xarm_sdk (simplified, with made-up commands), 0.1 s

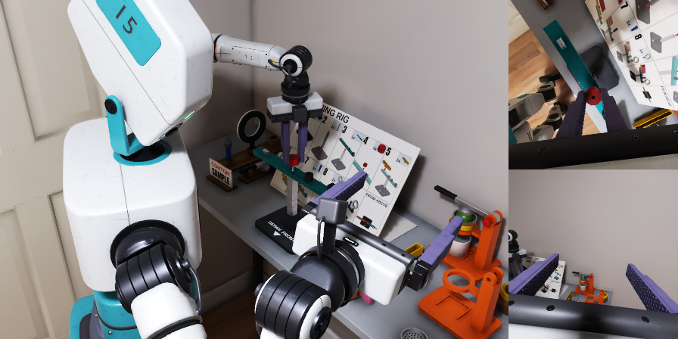R 381 -349 542, 80 59 -7, 58 -81 -11, 128. L 456 292 240, 0 1 -100, 100 -1 0, 28. Base. Camera 32 -885 976, 22 82 -53, 96 -27 -2
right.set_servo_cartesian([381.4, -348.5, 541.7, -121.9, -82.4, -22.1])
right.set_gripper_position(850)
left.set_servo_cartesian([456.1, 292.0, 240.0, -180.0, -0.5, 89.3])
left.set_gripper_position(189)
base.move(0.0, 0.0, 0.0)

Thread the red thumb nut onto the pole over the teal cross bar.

right.set_servo_cartesian([381.3, -348.6, 541.6, -121.9, -82.4, -22.1])
left.set_servo_cartesian([456.1, 293.1, 230.9, -179.9, -0.5, 89.3])
left.set_gripper_position(9)
